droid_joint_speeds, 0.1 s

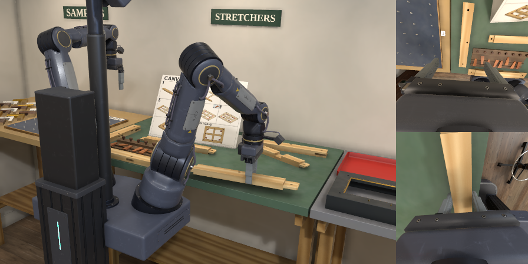R joints -15 -12 -44 126 -32 58 72, 246 -392 36, -1 -1 -100, -99 -12 1, 45. L joints -16 5 -20 79 -18 94 -6, 401 339 241, 0 0 -100, 0 -100 0, 110. Torso joints 453. Base. Camera -885 -812 560, 84 46 -30, 49 -87 2

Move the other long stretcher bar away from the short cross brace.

[0.03, 0.16, -0.14, 0.07, 0.05, -0.27, -0.10, 0.68, 0.00, 0.00, 0.00, 0.00, 0.00, 0.00, 0.00, 0.00, 0.000, 0.000, 0.000, 0.00]
